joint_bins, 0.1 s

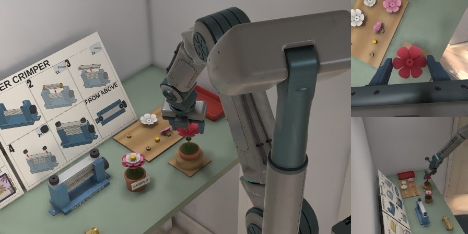R joints 1 25 -8 118 -31 22 -112, 549 -123 134, 26 -29 -92, -75 -66 -1, 65. Torso joints 519. Camera -467 574 1158, 66 -42 -62, -57 -82 -4

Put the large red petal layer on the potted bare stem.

128 129 128 128 128 127 129 142 128
